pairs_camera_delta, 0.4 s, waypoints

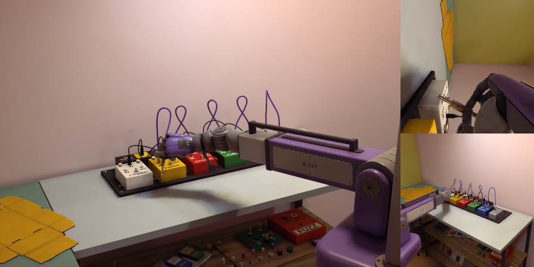R -130 80 1796, -58 31 76, -81 -12 -57, 0, tips 17 37 104, 19 56 103, 7 32 70, -8 29 65, -17 31 57. Base. Camera 797, -2 -94 -34

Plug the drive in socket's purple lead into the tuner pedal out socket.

position x=-54 y=-43 z=+17 rotation rx=+14.3 ry=+0.2 rz=-4.9 grip=+1 thumb thumb_x=+3 thumb_y=+17 thumb_z=-12 index index_x=+3 index_y=-15 index_z=-10 middle middle_x=+0 middle_y=+0 middle_z=+1 ring ring_x=-1 ring_y=+0 ring_z=-1 little little_x=+1 little_y=+0 little_z=+1 | base forward=+0 left=+0 turn_left=+0.0
